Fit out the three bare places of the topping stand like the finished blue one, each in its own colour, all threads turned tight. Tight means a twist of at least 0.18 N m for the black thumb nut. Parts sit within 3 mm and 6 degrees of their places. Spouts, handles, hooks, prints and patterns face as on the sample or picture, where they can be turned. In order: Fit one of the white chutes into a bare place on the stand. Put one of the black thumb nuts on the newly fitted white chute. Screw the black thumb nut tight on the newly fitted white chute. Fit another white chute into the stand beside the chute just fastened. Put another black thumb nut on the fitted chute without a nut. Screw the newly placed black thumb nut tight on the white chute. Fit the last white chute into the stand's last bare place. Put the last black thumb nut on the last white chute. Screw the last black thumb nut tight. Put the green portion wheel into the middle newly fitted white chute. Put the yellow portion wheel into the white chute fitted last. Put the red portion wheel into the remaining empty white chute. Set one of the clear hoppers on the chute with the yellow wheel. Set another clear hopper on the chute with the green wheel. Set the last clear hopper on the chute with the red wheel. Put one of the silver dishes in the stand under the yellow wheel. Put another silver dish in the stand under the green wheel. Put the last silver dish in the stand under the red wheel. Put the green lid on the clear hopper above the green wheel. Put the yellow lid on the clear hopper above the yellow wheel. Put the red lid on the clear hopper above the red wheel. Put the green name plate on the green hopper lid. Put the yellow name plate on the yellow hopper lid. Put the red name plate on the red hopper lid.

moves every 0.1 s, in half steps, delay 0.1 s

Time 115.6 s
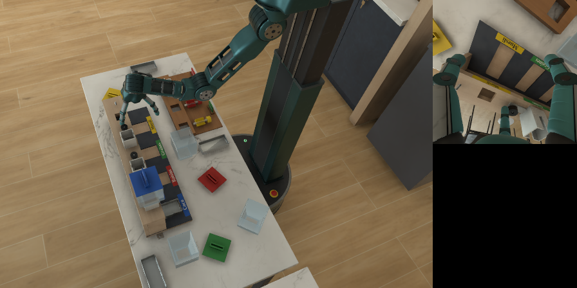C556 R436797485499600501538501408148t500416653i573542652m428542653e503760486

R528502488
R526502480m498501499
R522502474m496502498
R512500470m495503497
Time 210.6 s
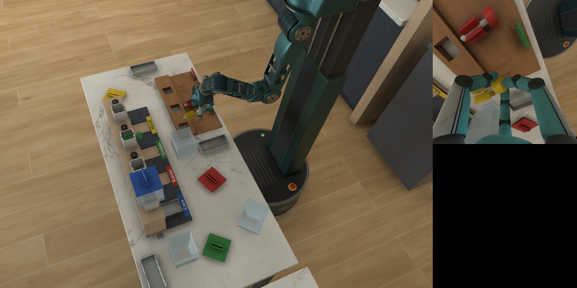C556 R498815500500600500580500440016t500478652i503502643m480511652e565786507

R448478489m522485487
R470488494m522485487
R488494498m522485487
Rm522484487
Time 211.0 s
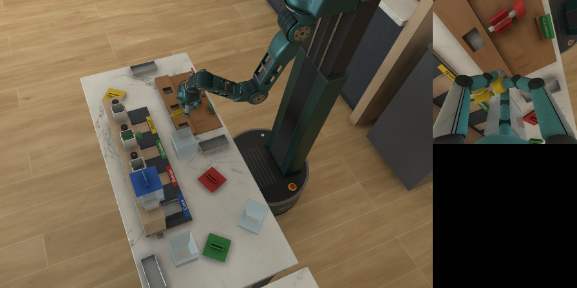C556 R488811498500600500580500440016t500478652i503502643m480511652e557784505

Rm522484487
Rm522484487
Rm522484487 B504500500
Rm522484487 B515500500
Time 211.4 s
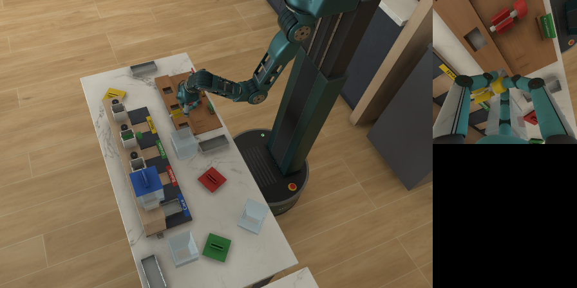C556 R488811498500600500580500440016t500478652i503502643m480511652e557784505

Rm522484487 B526500500
R492504498m522484487 B528500500
Rm522484487 B518500500
Rt499518492m521483487
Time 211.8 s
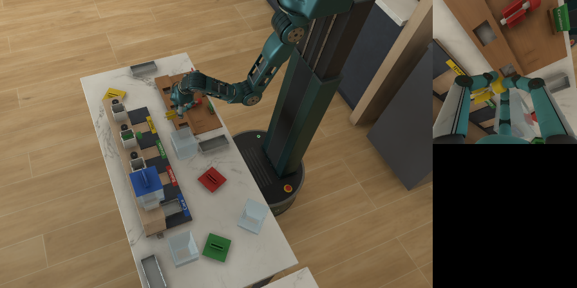C556 R477812494500600500580500440016t500478652i503502643m480511652e548784501

Rt499518492m521483487
Rt499518492m521483487
Rt499518492m521483487
Rt499518492m521483487
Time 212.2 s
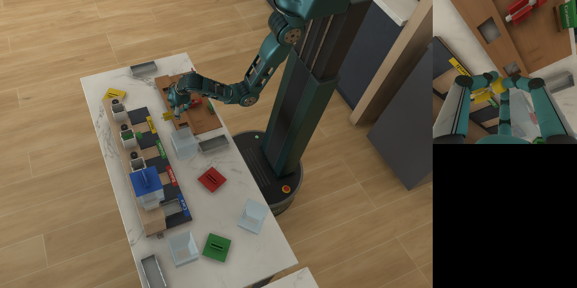C556 R479810495499600500580501440016t500478652i503502643m480511652e548784501

Rt499518492m521483487
Rt499518492m521483487
Rt499518492m521483487
Rt499518492m521483487
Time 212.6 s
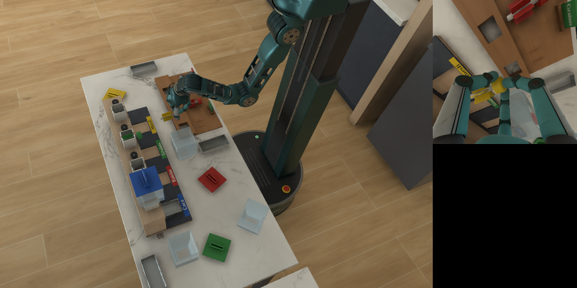C556 R478811495500600500580500440016t500478652i503502643m480511652e548784501

Rt499518492m521482487
R494498498m521482487
R480484496m521482487
R462466494m521482487
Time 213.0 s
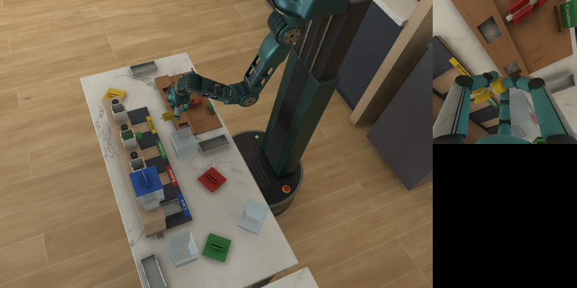C556 R476809494500600500580500440016t500478652i503502643m480511652e546784501

R442450491m521482487
R426438487498498500500m521482487
R416432485m521482487
R414428483498498502500t499519491m521482486
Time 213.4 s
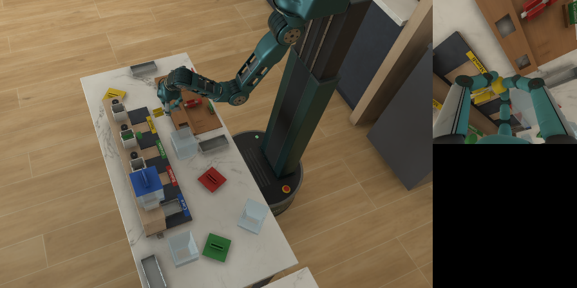C556 R462797492500600499580500440016t500478652i503502643m480511652e529776497

R414428483t499519491m521482486
R414430485t499519491m521482486
R414436485498500502500t499520491m522481486
R418446485t499522489i494496495m525479483
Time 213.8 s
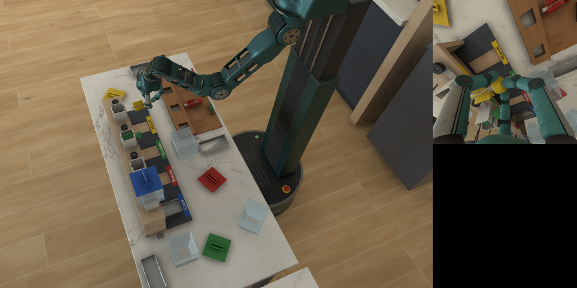C556 R443783488500600498581499441016t500478652i503502643m480511652e512761493

R428464487t499525487i491495493m528478480
R444486489500498502500t499526486i490494492m530477478
R464510494t499526486m529477478
R480524496t499526486i491495493m529477478
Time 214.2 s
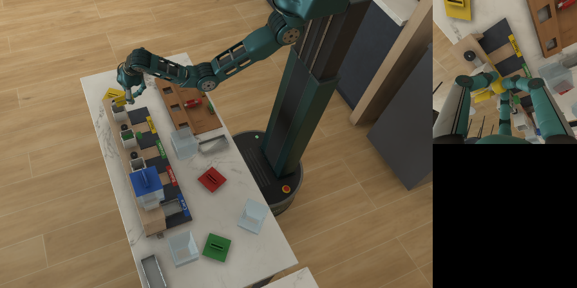C556 R431779486499600498581500442014t500478652i502501642m481511652e503750491

R492526498498500502500t499522489i495497497m525479482
R498520500t499518491i499500500m521481486
Rt499519491m521481486
R500502500t499519491m521481486
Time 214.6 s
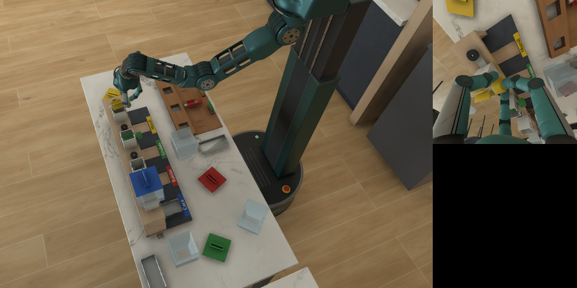C556 R430783486499600497581499442015t500478652i503502643m480511652e504751492

R500500500t499519491m521481486
Rt499519491m521481486
Rt499519491m521480486
R502502500500500502500t499519491m521480486
R502504502500500504500t499519491m521480486
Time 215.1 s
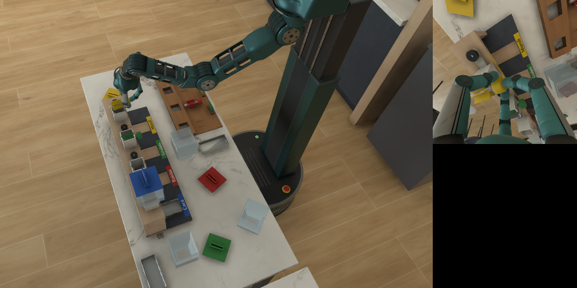C556 R430783486498600497581500442016t500478652i503502643m480511652e504752492

R502508502t499519491m521480486
R500512500498500502500t499519491m521480486
R500516500t499519491m521480486
R500520500t499519491m521480486
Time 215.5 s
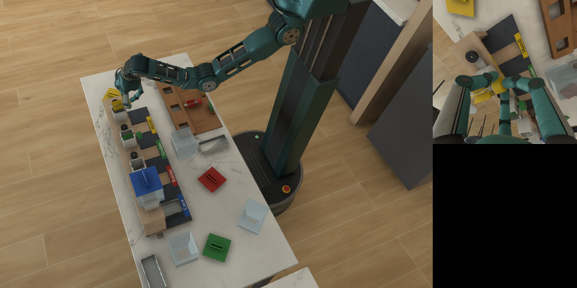C556 R430786486496600496581501442016t500478652i503502643m480511652e506754492

R500522500t499519491m521480486
R500522500t499519491m521480486
R500522500t499519491m521480486
R502522500t499519491m521480486
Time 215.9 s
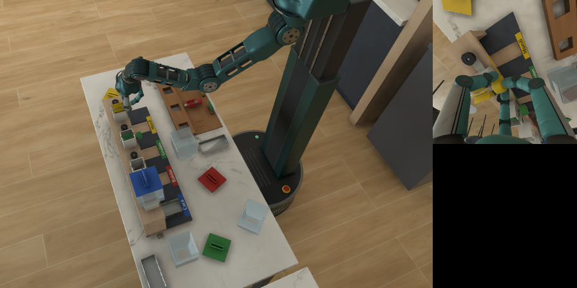C556 R430790486496600496581501442016t500478652i503502643m480511652e507755493

R500522500t499519491m521480486
R500520500t499519491i499499499m521480486
R502518500t499519491m521479486
R502516500t499519491m521479485
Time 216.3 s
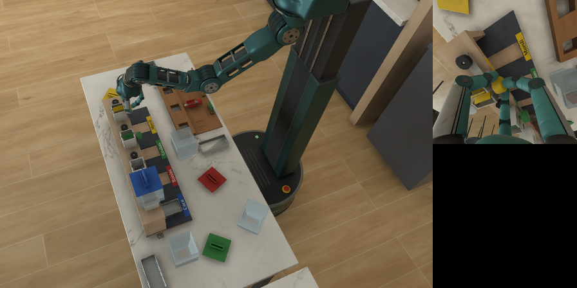C556 R430795486496600496581501442016t500478652i503502643m480511652e508757493

Rt499519491m521479485
R500502500500502500500t499520491m521479485
R500500498500506500500t499520491m521479485
R502500496500508500500t499520491m521479485
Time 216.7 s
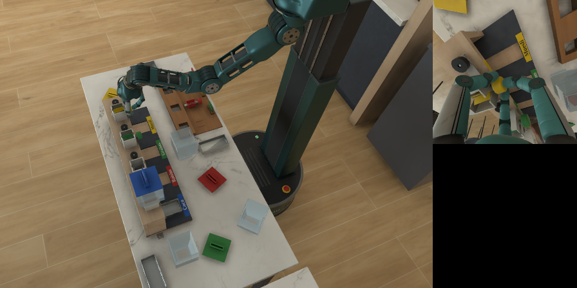C556 R430796486496600496581501441016t500478652i504502643m480511652e508757493

R502500496t499520490m521479485
Rt499520490m521479485
Rt499520490m521479485
Rt499520490m521479485
Rt499513494m515487491
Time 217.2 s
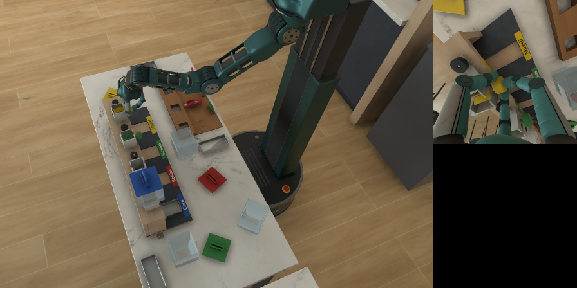C556 R430796486496600497579501438016t500478652i504502643m480511652e508757492

Rt500503499i499500500m504496499
Rt500499500i501500500m499500500
Rt500499500i502501500m499501500
Rt500499499i502501500m499501499
Rt500498499i503502500m499501499
